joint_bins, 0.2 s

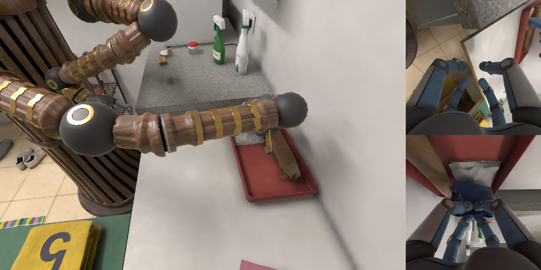R joints 10 79 -81 44 121 -81 -129, 811 105 936, -28 65 -71, -85 17 50, 9, tips 0 -15 177, 13 -1 176, -3 14 176, -14 2 176. L joints -17 94 -120 144 59 -111 33, 337 -49 883, 67 6 -74, 47 74 48, 45, tips 0 33 179, 33 0 179, 0 -32 179, -32 0 179. Torso joints 266. Base. Camera 834 -444 1419, -26 62 -74, 94 33 -5

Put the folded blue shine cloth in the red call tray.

127 127 128 125 127 127 125 0 128 128 128 128 128 128 128 128 128 128 128 128 128 128 128 128 128 128 128 60 128 128 128 128 128 128 128 128 128 128 128 128 128 128 128 128
